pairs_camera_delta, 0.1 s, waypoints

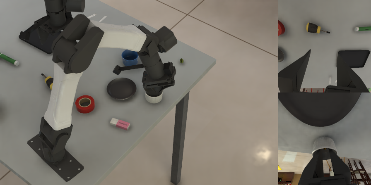R 47 4 1526, 35 66 67, 13 -74 66, 19. L -297 -150 1536, -1 66 75, -68 -56 48, 75. Camera 1162, -1 -66 -75

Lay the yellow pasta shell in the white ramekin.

R: rotation rx=-0.3 ry=+0.3 rz=+0.3 | L: position x=+0 y=+0 z=+0
